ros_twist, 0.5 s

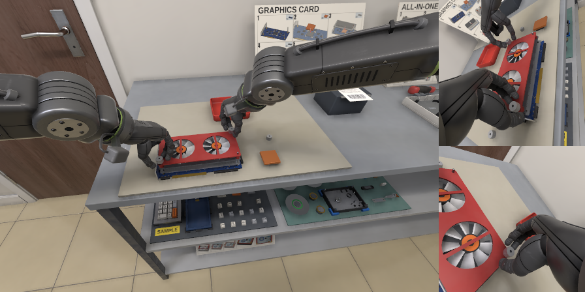R 509 -95 65, -3 0 -100, 93 36 -3, 22, tips 13 22 104, 20 56 105, 5 57 105, -8 33 55, -18 33 50. L 428 83 66, -2 2 -100, -69 72 3, 22, tips 12 -22 105, 20 -57 105, 5 -56 105, -8 -34 55, -18 -33 50. Base. Camera 133 -11 386, 70 -10 -71, -14 -99 0

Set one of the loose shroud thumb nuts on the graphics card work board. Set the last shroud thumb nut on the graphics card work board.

right_twist: {linear: {x: 0.001, y: 0.001, z: -0.001}, angular: {x: -0.01, y: 0.00, z: -2.05}}
right_gripper: {position: 0.012}
right_thumb: {thumb_x: 0.000, thumb_y: 0.010, thumb_z: 0.000}
right_index: {index_x: 0.000, index_y: -0.010, index_z: 0.000}
right_middle: {middle_x: 0.000, middle_y: -0.012, middle_z: 0.000}
right_ring: {ring_x: 0.000, ring_y: 0.002, ring_z: 0.002}
right_little: {little_x: 0.000, little_y: 0.000, little_z: 0.000}
left_twist: {linear: {x: 0.002, y: 0.001, z: -0.002}, angular: {x: -0.01, y: 0.00, z: -2.05}}
left_gripper: {position: 0.012}
left_thumb: {thumb_x: 0.000, thumb_y: -0.012, thumb_z: 0.000}
left_index: {index_x: -0.002, index_y: 0.010, index_z: 0.000}
left_middle: {middle_x: 0.000, middle_y: 0.008, middle_z: 0.002}
left_ring: {ring_x: 0.000, ring_y: 0.000, ring_z: 0.000}
left_little: {little_x: 0.000, little_y: 0.000, little_z: 0.000}
cmd_vel: {linear: {x: 0.000, y: 0.000}, angular: {z: 0.000}}
